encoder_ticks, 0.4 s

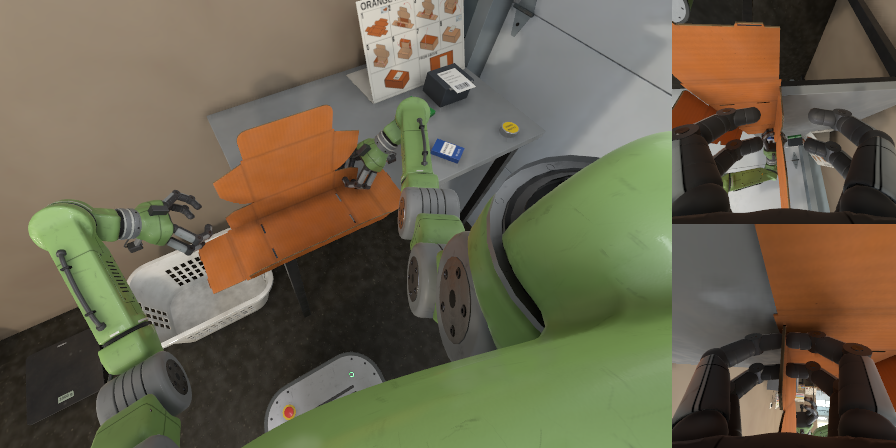R joints 32 26 26 37 84 -127 -158, 569 -318 818, 15 63 -76, -99 12 -9, 0, tips 18 -6 129, 18 9 129, -18 8 128, -18 -7 127. L joints 6 8 28 77 91 -127 -125, 563 72 901, 15 -69 -71, 99 8 14, 47, tips 19 31 131, 18 -31 130, -18 -31 131, -18 31 131. Torso joints 687. Base. Camera 88 -29 1518, 45 -24 -86, -47 -88 0
2409,2343,2346,2472,3004,602,253,0,18,-6,129,18,9,129,-18,8,128,-18,-7,127,2115,2141,2367,2923,3079,601,627,47,19,31,131,18,-31,130,-18,-31,131,-18,31,131,687,0,0,2048

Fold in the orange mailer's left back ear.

2399,2387,2308,2431,2977,609,258,0,18,7,120,18,-10,114,-18,-15,114,-18,11,114,1962,2095,2290,3043,2656,820,482,46,19,31,131,18,-31,130,-18,-30,131,-18,30,130,686,0,0,2048
